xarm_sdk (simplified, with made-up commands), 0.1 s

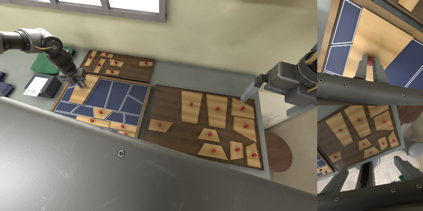R 370 -210 361, 0 0 -100, -8 -100 0, 110. L 427 564 45, 0 1 -100, 34 -94 -1, 15. Base. Camera 111 19 703, 44 14 -89, 30 -96 0
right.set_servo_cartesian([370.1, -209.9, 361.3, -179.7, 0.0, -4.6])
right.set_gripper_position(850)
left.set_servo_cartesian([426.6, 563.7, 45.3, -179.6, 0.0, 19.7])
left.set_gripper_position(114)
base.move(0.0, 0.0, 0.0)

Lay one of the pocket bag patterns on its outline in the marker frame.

right.set_servo_cartesian([370.1, -210.1, 361.4, -179.7, 0.0, -4.6])
left.set_servo_cartesian([425.8, 563.6, 40.1, -180.1, 0.1, 19.7])
left.set_gripper_position(66)
